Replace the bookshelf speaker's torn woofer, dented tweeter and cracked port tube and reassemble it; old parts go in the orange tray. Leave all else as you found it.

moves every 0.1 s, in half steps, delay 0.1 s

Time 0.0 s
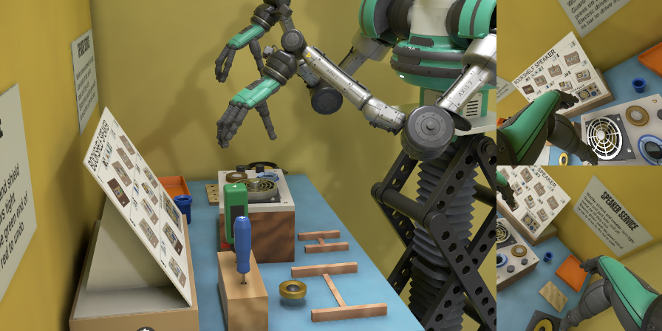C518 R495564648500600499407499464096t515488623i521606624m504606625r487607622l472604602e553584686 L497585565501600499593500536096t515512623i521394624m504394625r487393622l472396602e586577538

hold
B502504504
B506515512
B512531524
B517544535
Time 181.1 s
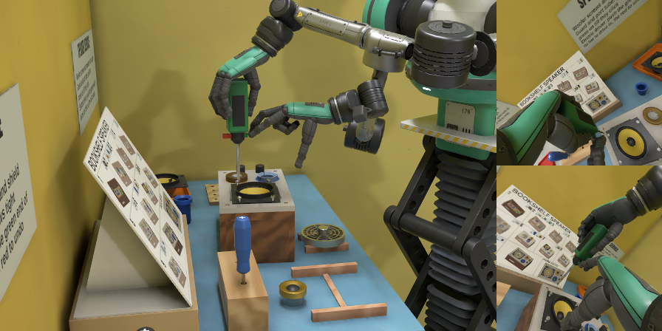C518 R512587555445583505418445512096t515488623i524605625m506606625r490540566l478539559e572598625 L492568553500600499599501515036t516479624i521428626m504428626r487432621l472434609e579533500

hold
R497500500
Ri501504499
Ri501505498
Ri501505498
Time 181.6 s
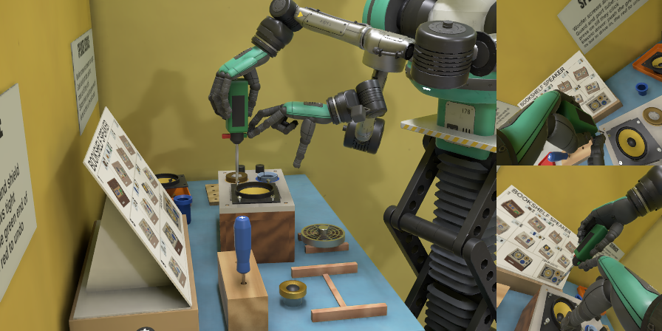C518 R511587555444583505418444512096t515488623i523603625m506606625r490540566l478539559e572598625 L491568553499600499599501515036t516479624i520428626m503428626r487432621l472434609e579533500

R503500500i501505498
R524500504i501505498e504498504
R545500509i501505498e513500510
R540500509i500501500
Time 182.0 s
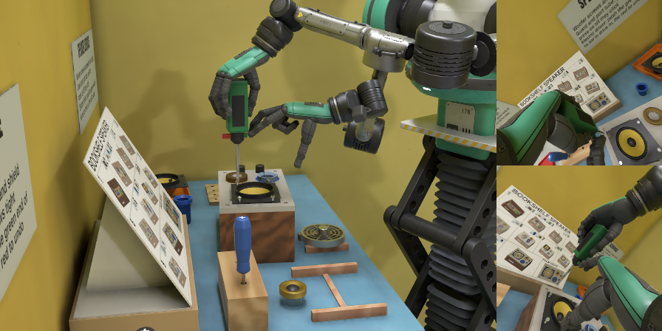C518 R514587555445583505418444512096t515488623i524608623m506606625r490540566l478539559e573598627 L492568553500600499599501515036t516479624i520428626m503429625r488432621l472434609e579533500

Ri500498501 Lr501505499
R504500501
hold
hold
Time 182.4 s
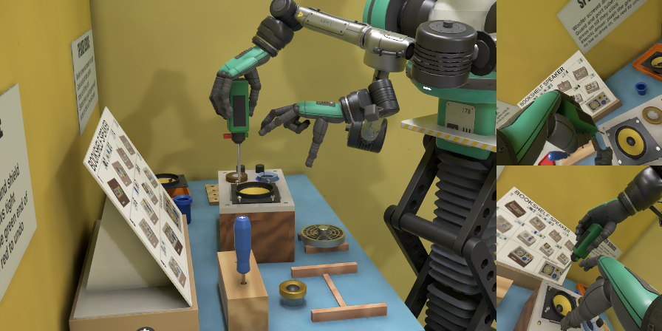C518 R518587556445583505418444512096t515488623i524607624m506606625r490540566l478539559e574598627 L492568553500600499599500515036t516479624i520428626m503429625r487432621l472434609e579533500

hold
hold
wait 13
Lt500462486m501514495
hold
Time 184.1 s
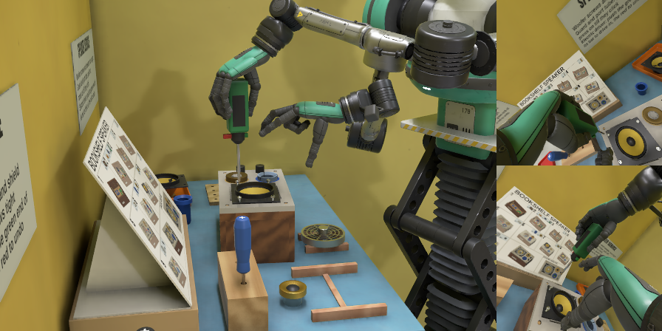C518 R518587556445583505418445512096t515488623i524606624m506606625r490540566l478539559e574598627 L492568553500600499599500515036t516479624i520428626m503429625r487432622l472434609e579533500

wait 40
Lt501462486i500521494r500506498
hold
hold
hold
hold
hold
hold
hold
R490502515500502494500t500507501i500493501m500497500 L501500501500506500500
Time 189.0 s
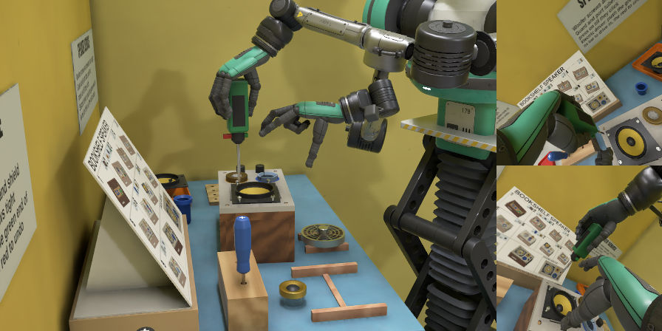C518 R518587556445583505418445512096t515488623i524606624m506606625r490540566l478539559e574598627 L492568553500600499599500515036t516479624i521428626m504429625r487432621l472434609e579533500

R479504535500504492500t500513501i500487501m500491500e518502519 L501502501500514500500e504492487
R464508563499508487500t500515501i500485501m500487500e532502533 L503504500503520500500e507486482
R454514582497510483500t500513500i500487500m500488500 L503502497503524500500
R446516596497510480500t500506500i500494500m500488500 L504504499501528501500
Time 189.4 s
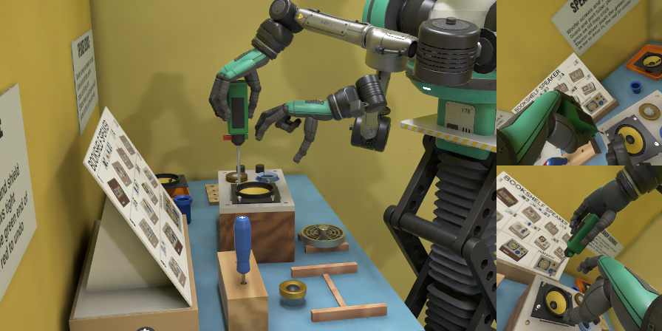C518 R512589567453588506414452516073t515504624i524589625m506594625r490540566l478539559e578598633 L492569553500600500600500502036t516479624i521428626m504429625r487432621l472434609e580532497

R441516600496510479500t500505500i500495500m500495500 L503508500501532501500
R441516603496510479500t500503500m500495500 L503510500503534500500
R443516601496512479500t500504500i500498500m501500500l501500500 L501510499501534499500
R443516601496512479500t500508500i499497500m500497500r500500498l501500499e501490535 L503508497501532499500
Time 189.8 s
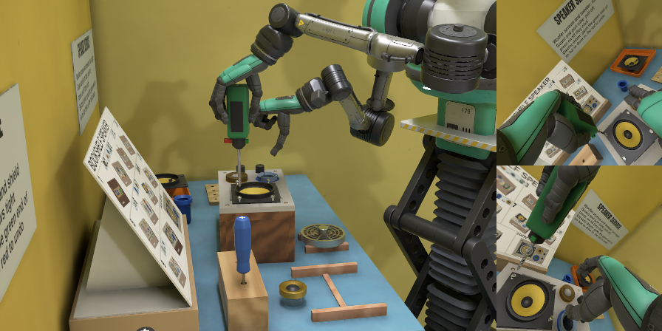C518 R501593588467594506409466523062t515509624i524585625m506587625r490540566l478539559e580597643 L492571553500600501598500479036t516479624i521428626m504429625r487432621l472434609e582535494

R443516601496512479500t500501500i500499500m500499500r500500501l501500500e496490530 L503508500503530500500
R441516603494512480500t500498500m500497500r500500501l500500501 L503508500501520501500
R441518603494512480500i500501500 L501508499500512500500
R441518603494510480500m500499500 L501506499
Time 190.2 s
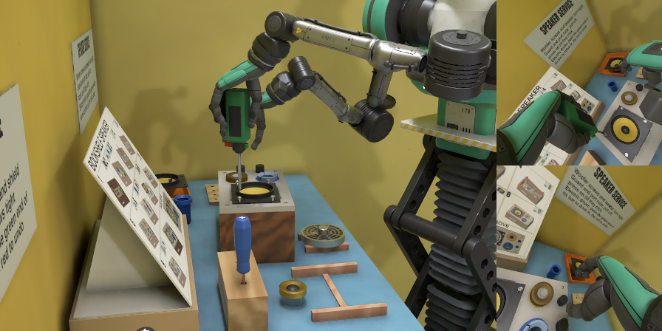C518 R491596606480598504407479531059t515510624i524584625m506585625r490540566l479539559e580595647 L493573553500600502594500465036t516479624i521428626m504429625r487432621l472434609e583537493

R441516603494510480500
R446514599496510482500 L501498501
R450514592494510483500e465488515
R461510569496508487500
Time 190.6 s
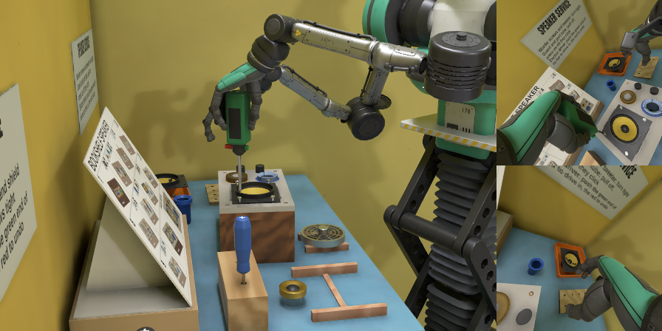C518 R480600629495600500408496538060t515509624i524584625m506584625r490540566l479539560e573593650 L493574553501600502593500463036t516479624i521428626m504429625r487432621l472434609e583537493

R474506545497506491500
R489502523
R496500510
R500500503
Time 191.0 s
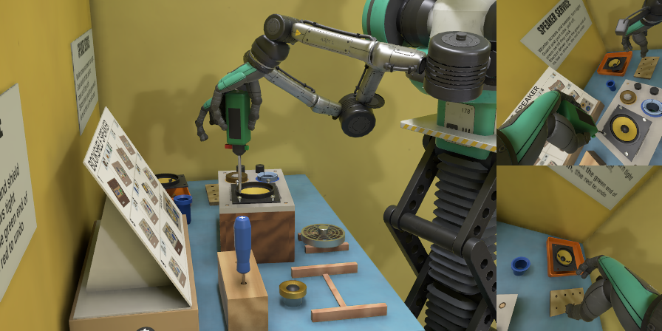C518 R476601635499600499409500540060t515509624i524584625m506584625r490540566l479539560e570592651 L493574553501600502593500463036t516479624i521428626m504429625r487432621l472434609e583537493

hold
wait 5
R501498499
hold
hold
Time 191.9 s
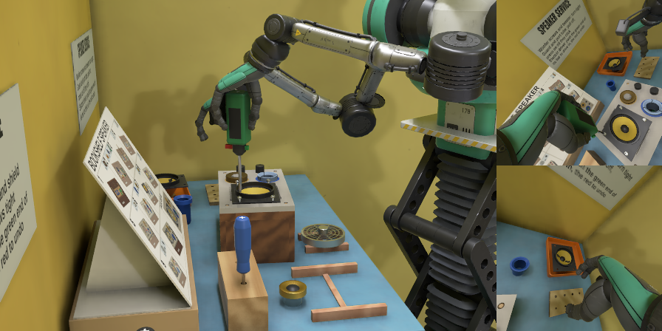C518 R476601635499600499409499540060t515509624i524584625m506584625r490540566l479539560e570592651 L493574553501600502593500463036t516479624i521428626m504429625r487432621l472434609e583537493

hold
L500504500
L499510499
L499520499
L500524500e501504499
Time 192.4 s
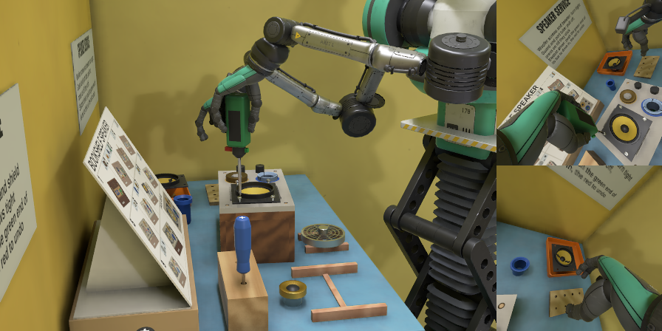C518 R476601635499600499409499540060t515509624i524584625m506584625r490540566l479539560e570592651 L493576553501600502593500463036t516479624i521428626m504429625r487432621l472434609e583538494

L501518501
L501518499500500500500
hold
Lr501504499
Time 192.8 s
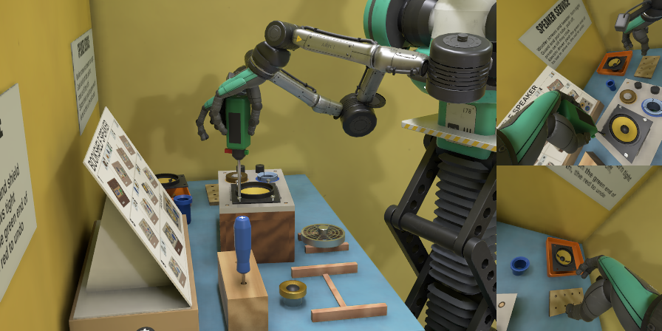C518 R477601636499600499409499540060t515509624i524584625m506584625r490540566l479539560e570592651 L493577553500600502593501463035t516479624i521429626m504429625r487433621l472434609e583538493

R497500500 L499518499
hold
hold
L500518497
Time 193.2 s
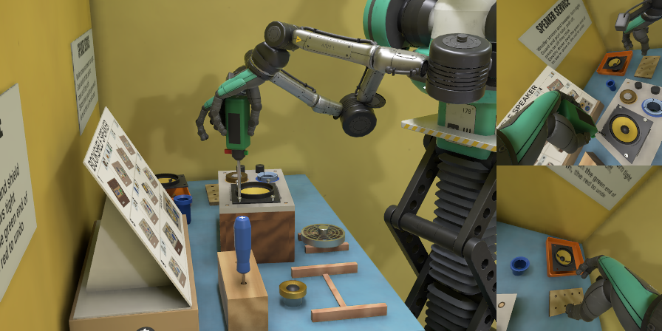C518 R477601636499600499409499540060t515509624i524584625m506584625r490540566l479539560e570592651 L493577553500600502593501463035t516479624i521429626m504429625r487432621l472434609e583538493

L500518497
hold
hold
hold
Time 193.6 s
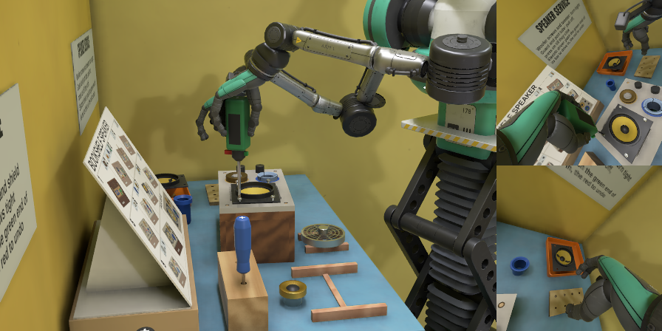C518 R477601636499600499409499540060t515509624i524584625m506584625r490540566l479539560e570592651 L493577553500600502593501463035t516479624i521429626m504429625r487432621l472434609e583538493

hold
L500512497
hold
hold
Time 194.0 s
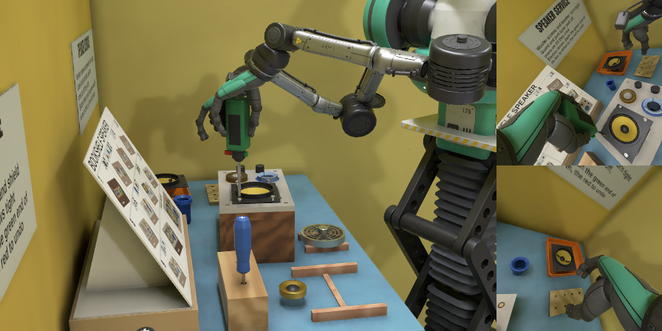C518 R477601636499600499409499540060t515509624i524584625m506584625r490540566l479539560e570592651 L493578553500600502593501463035t516479624i521428626m504429625r487432621l472434609e583538493

L500512500
hold
L500514500
hold
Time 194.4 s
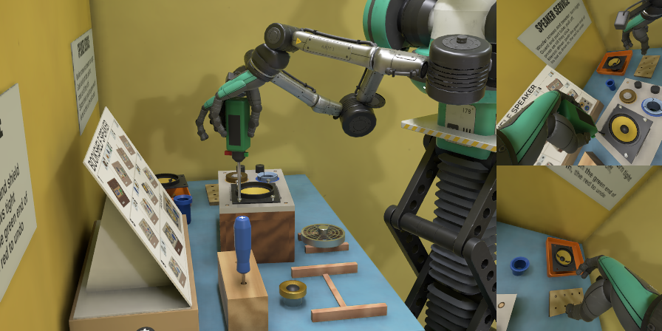C518 R477601636499600499409499540060t515509624i524584625m506584625r490540566l479539560e570592651 L493578553500600502593501463035t516479624i521429626m504429625r487432621l472434609e583539493

L500514497
L500514497
hold
hold
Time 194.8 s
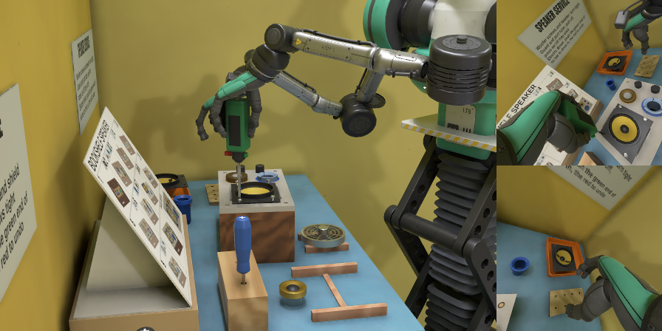C518 R477601636499600499409499540060t515509624i524584625m506584625r490540566l479539560e570592651 L493578553500600502593501463035t516479624i521429626m504429625r487432621l472434609e583539493

L499514499
L500516500
L501514499
hold
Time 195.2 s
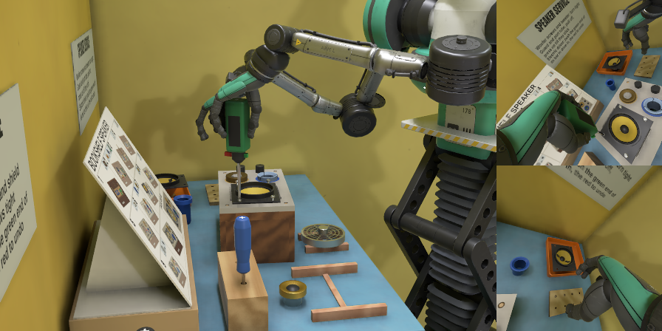C518 R477601636499600499409499540060t515509624i524584625m506584625r490540566l479539560e570592651 L493578553500600502593501463035t516479624i521429626m504429625r487432621l472434609e583539493

hold
hold
hold
hold
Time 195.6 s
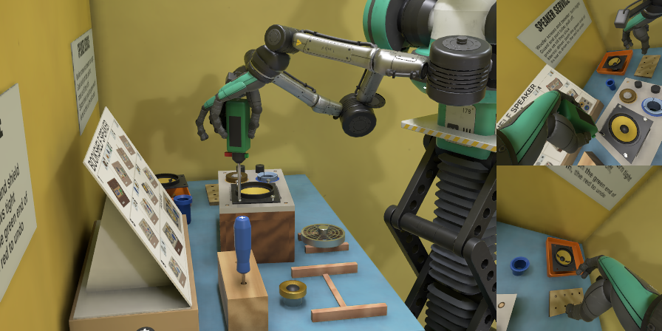C518 R477601636499600499409499540060t515509624i524584625m506584625r490540566l479539560e570592651 L493579553500600502593501464035t517479624i521428626m504429625r487433621l472434609e583539493

hold
Lt495462486i500523493m501512496r501502500
hold
Lt489463486i501524493
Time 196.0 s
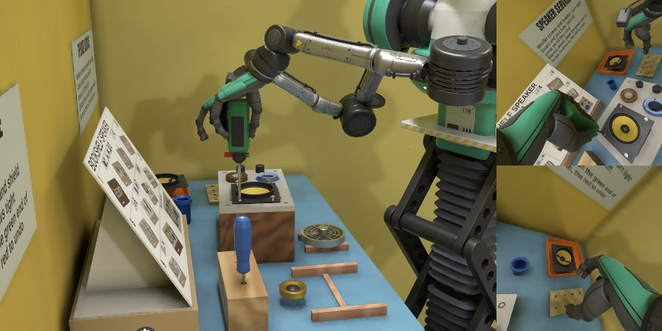C518 R477601635499600499408499540060t515509624i524584625m506584625r490540566l479539560e570592651 L492579552500600502594501465034t525478624i520427626m503431625r487436620l472434609e584539493

hold
Lt486463486i501525493r500501500
hold
Lt484463486
hold
Lt483463485r501502500
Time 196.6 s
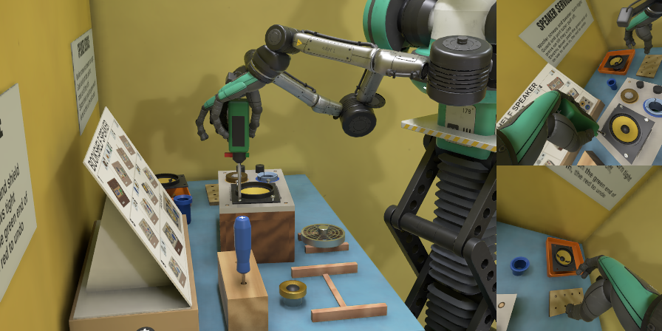C518 R477601636499600499409499540060t515509624i524584625m506584625r490540566l479539560e570592651 L492579552500600502594501466034t524478624i520427626m503431625r487436621l472434609e584539493

hold
L501504501
L501496501
L500494503499494499500
L500494503500480500500
L500494500500470500500
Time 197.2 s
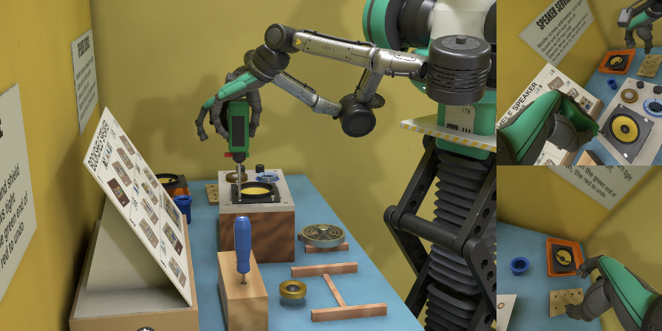C518 R476601636499600499409500540060t515509624i524584625m506584625r490540566l479539560e570592651 L492578553500600502596500470035t522479624i520427626m503431625r488435621l472434609e583538493

L500494500500466500500
L499494499500464500500t488462485i500523494r500505498
L499494499501464499500
L499492499501468499500i500520494
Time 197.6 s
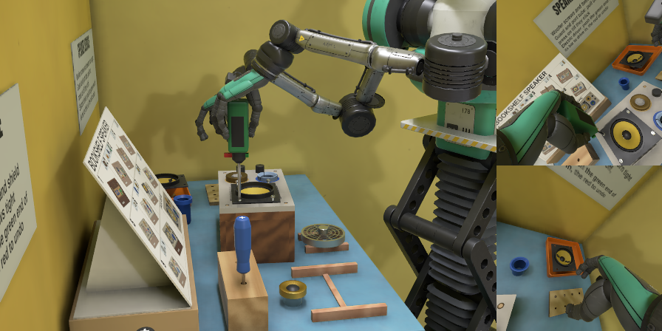C518 R476601636499600499409499540060t515509624i524584625m506584625r490540566l479539560e570592651 L492578553499600502600501496036t512480624i522429626m504429625r487431622l472434609e582538496

L501492499499472499500
L503492500497484500500t500462486i499518494m501514495
L503494500t502463487i498517495r501509497
Lt506463487i498516495
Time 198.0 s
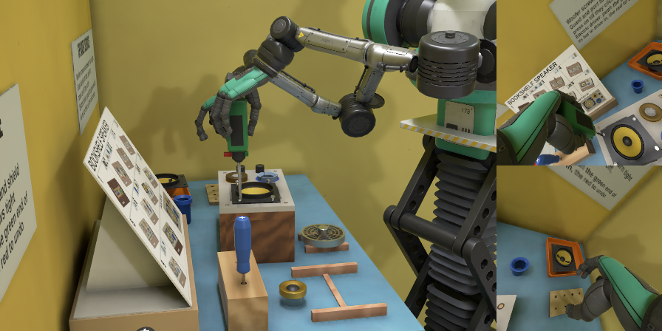C518 R476601636499600499409499540060t515509624i524584625m506584625r490540566l479539560e570592651 L492577553499600502599501513035t505479623i523431626m505427626r487428622l472434609e581537497

hold
Lt508462487r501509498
hold
L503490500t508462487i499517495r501508498
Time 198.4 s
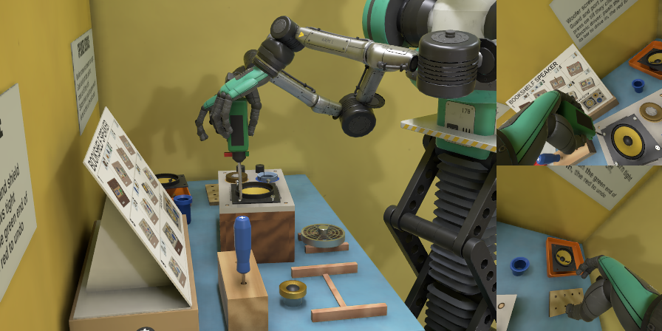C518 R476601636499600499409499540060t515509624i524584625m506584625r490540566l479539560e570592651 L492577553499600502599500513035t507479624i522430626m505427626r487428622l472434609e581537498

L506478500500502500500e500484494
L513474502500510500500t509462487
L524482502500520500500
L535490502500528500500t509461486m499514495
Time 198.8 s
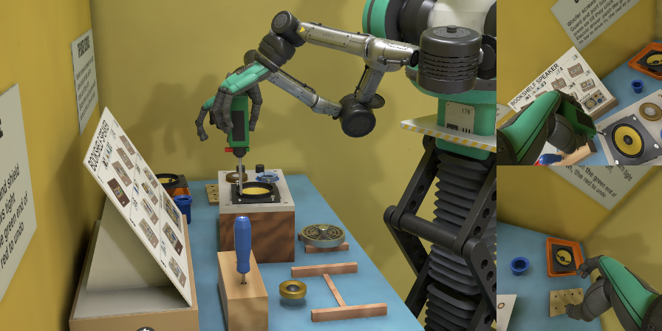C518 R476601636499600499409500540060t515509624i524584625m506584625r490540566l479539560e570592651 L493575553499600502600500510036t510480624i523430626m505428626r487429622l472434609e581535496

L544496502500532500500
L545496503500534500500
L547496505500534500500i498520494
L544496505501534499500
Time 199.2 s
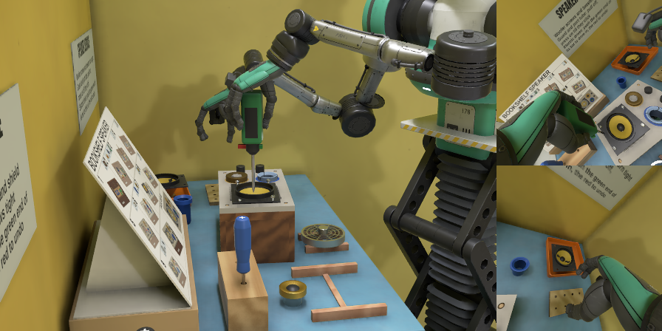C518 R476601636499600499409499540060t515509624i524584625m506584625r490540566l479539560e570592651 L501574553499600502599501488036t514479624i523429626m504428625r487431622l472434609e585536489

L540500503501532499500
L531502503500524500500
L521502502500516500500
L513500502500510500500
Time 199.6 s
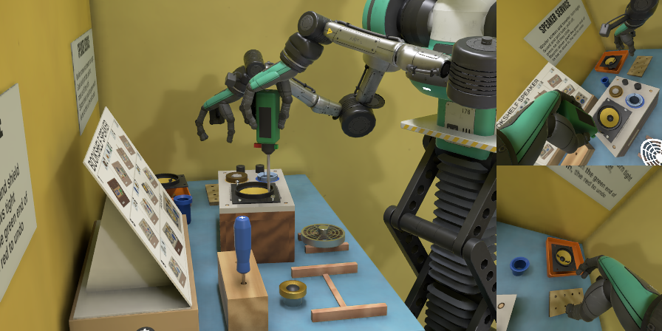C518 R476601636499600499409499540060t515509624i524584625m506584625r490540566l479539560e570592651 L509574554500600502595501467036t515479624i522429626m504428625r487431621l472434609e590539483

L506500500t506461486
hold
hold
hold
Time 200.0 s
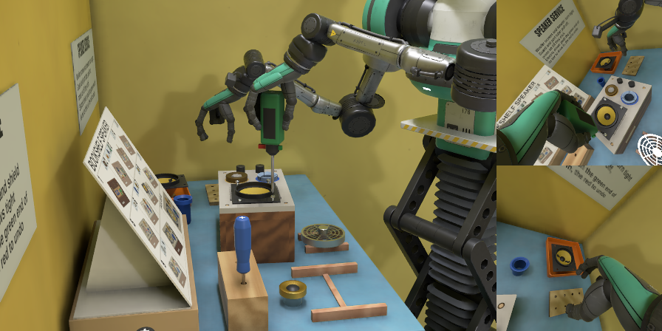C518 R476601636499600499409499540060t515509624i524584625m506584625r490540566l479539560e570592651 L510575554500600502593501463036t517479624i522428626m504429625r487432621l472434609e591539482

hold
hold
hold
L500502500
L501508499500500497500t502462486i499522494
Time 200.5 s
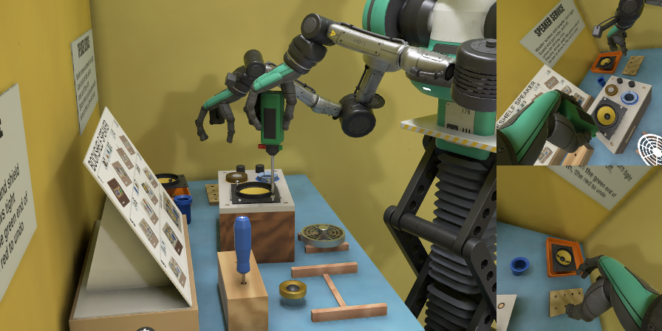C518 R476601636499600499409499540060t515509624i524584625m506584625r490540566l479539560e570592651 L510575554500600502593501463036t518479624i522428626m504429625r487432621l472434609e591539482

L501518499e501500499
L501522501
L501518499500500500500
hold
